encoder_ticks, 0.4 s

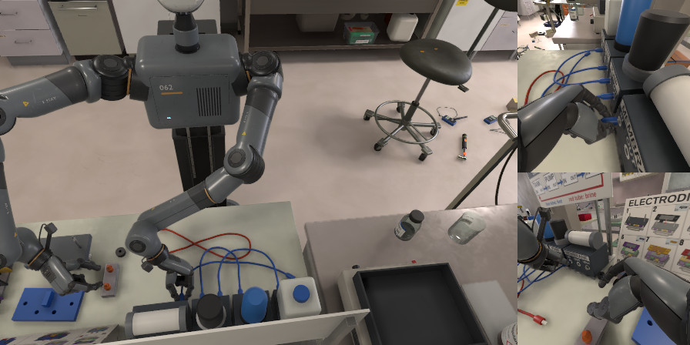R joints 83 75 -135 79 -148 -44 -74, 488 -324 954, -18 65 -74, 97 25 -1, 19, tips 26 20 124, 26 72 125, 6 40 65, -13 38 59. L joints 74 -2 -104 65 57 -90 -152, 555 -86 910, 59 -11 -80, 16 -96 25, 0, tips 23 -38 123, 25 -63 126, 6 -40 65, -13 -38 59. Torso joints 794. Base. Camera 918 36 1937, -61 14 -78, 15 99 6
2997,2905,512,2951,369,1549,1204,19,26,20,124,26,72,125,6,40,65,-13,38,59,2889,2030,867,2788,2691,1028,321,0,23,-38,123,25,-63,126,6,-40,65,-13,-38,59,794,0,0,2048

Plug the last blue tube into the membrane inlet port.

2995,2902,512,2947,370,1548,1206,19,26,20,124,26,71,125,6,40,65,-13,38,59,2879,2024,877,2767,2677,1028,305,0,25,-48,120,24,-53,123,6,-40,65,-13,-38,60,793,0,0,2048
